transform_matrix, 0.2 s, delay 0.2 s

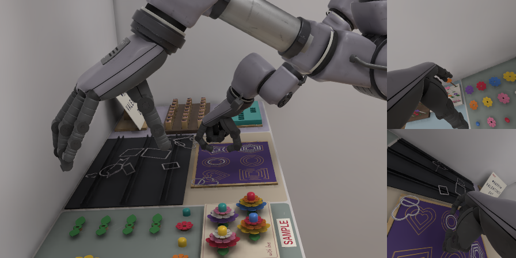R 110 -309 40, -8 -3 -100, 72 -69 -4, 21, tips 15 22 108, 23 71 110, 5 44 74, -11 40 66, -27 38 59. L 394 281 283, 0 0 -100, -100 0 0, 96, tips 15 12 123, 26 -105 124, 5 -106 125, -16 -106 122, -40 -102 103. Base. Camera 429 930 500, -19 -94 -30, -97 22 -7
right matrix: 0.689 0.720 -0.082 0.110 0.720 -0.693 -0.028 -0.309 -0.077 -0.040 -0.996 0.040; gripper: 0.021; thumb: 0.015 0.022 0.108; index: 0.023 0.071 0.110; middle: 0.005 0.044 0.074; ring: -0.011 0.040 0.066; little: -0.027 0.038 0.059
left matrix: 0.001 -1.000 0.000 0.394 -1.000 -0.001 0.000 0.281 0.000 0.000 -1.000 0.283; gripper: 0.096; thumb: 0.015 0.012 0.123; index: 0.026 -0.105 0.124; middle: 0.005 -0.106 0.125; ring: -0.016 -0.106 0.122; little: -0.040 -0.102 0.103
base: 0.000 0.000 0.000

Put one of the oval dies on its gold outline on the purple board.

right matrix: 0.257 0.965 -0.047 0.157 0.966 -0.257 -0.001 -0.268 -0.013 -0.045 -0.999 0.033; thumb: 0.015 0.021 0.109; index: 0.023 0.071 0.109; middle: 0.005 0.044 0.073
left matrix: 0.001 -1.000 0.000 0.394 -1.000 -0.001 -0.001 0.281 0.001 0.000 -1.000 0.283
